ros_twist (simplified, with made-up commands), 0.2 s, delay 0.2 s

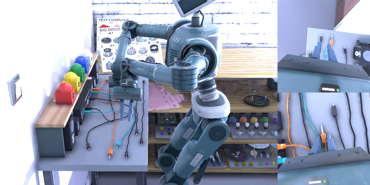R 406 -168 18, 2 -51 -86, -100 -4 0, 21. L 344 402 147, 8 50 -86, 99 -14 1, 21. Base. Camera 270 1647 780, 2 -92 -39, -100 -1 -1

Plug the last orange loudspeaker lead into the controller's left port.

right_twist: {linear: {x: 0.000, y: 0.000, z: 0.000}, angular: {x: 0.01, y: 0.00, z: -0.02}}
right_gripper: {position: 0.000}
left_twist: {linear: {x: 0.000, y: 0.000, z: 0.000}, angular: {x: 0.00, y: 0.00, z: 0.00}}
left_gripper: {position: 0.021}
cmd_vel: {linear: {x: 0.000, y: 0.000}, angular: {z: 0.00}}
